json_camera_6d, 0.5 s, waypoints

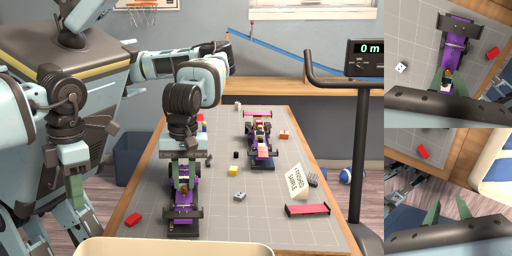R -228 133 776, 1 94 33, 51 28 -81, 38. L -19 131 962, 1 94 33, -100 1 0, 24. Base. Camera 528, -1 -94 -34
{"right": {"position": [-0.228, 0.133, 0.776], "rotation": [0.861, -0.181, 0.475, 0.508, 0.282, -0.814], "gripper": 0.038}, "left": {"position": [-0.019, 0.131, 0.962], "rotation": [0.000, 0.331, -0.944, -1.000, 0.011, 0.004], "gripper": 0.024}, "base": [0.000, 0.000, 0.000]}

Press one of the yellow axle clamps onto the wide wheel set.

{"right": {"position": [-0.228, 0.133, 0.776], "rotation": [0.862, -0.182, 0.474, 0.507, 0.281, -0.814], "gripper": 0.038}, "left": {"position": [0.014, 0.081, 1.022], "rotation": [0.312, 0.312, -0.897, -0.950, 0.119, -0.289], "gripper": 0.049}, "base": [0.000, 0.000, 0.000]}
